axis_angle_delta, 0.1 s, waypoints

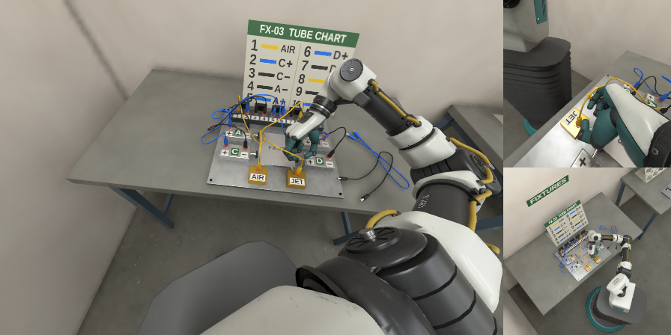R 323 -325 92, -48 10 -87, 20 98 0, 11, tips 17 28 107, 17 66 108, 6 43 74, -10 41 66, -22 39 59. Base. Head -27 48. Camera 141 -41 487, 46 -30 -84, -45 -89 7

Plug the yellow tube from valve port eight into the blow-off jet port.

position: 2.0 -1.6 3.0; rotation: -0.69 -0.47 -0.55 8.0; gripper: 1.1; thumb: 0.0 0.0 0.0; index: 0.0 0.0 0.0; middle: 0.0 0.0 0.0; ring: 0.0 0.0 0.0; little: 0.0 0.0 0.0
base: 0.0 0.0 0.0
head: 0.2 0.0
